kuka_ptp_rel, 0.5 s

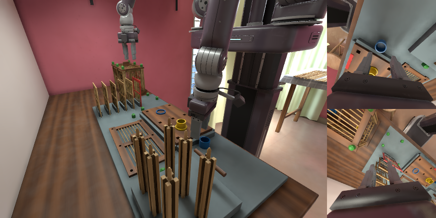R joints 36 31 15 105 0 28 -81, 370 -411 1047, 0 0 -100, -71 71 0, 34. L joints -6 26 77 68 34 13 -95, 344 130 860, -4 -12 -99, 92 38 -8, 52. Torso joints 847. Base. Camera 650 434 1137, -45 -79 -43, -86 51 -3

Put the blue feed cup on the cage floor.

R: PTP_REL {A1 -0.01, A2 -0.07, A3 -0.30, A4 0.13, A5 -0.01, A6 0.25, A7 0.03}
L: PTP_REL {A1 5.62, A2 -6.20, A3 12.30, A4 -6.85, A5 7.69, A6 0.74, A7 -30.88}
SET_torso({t1 -1.7})
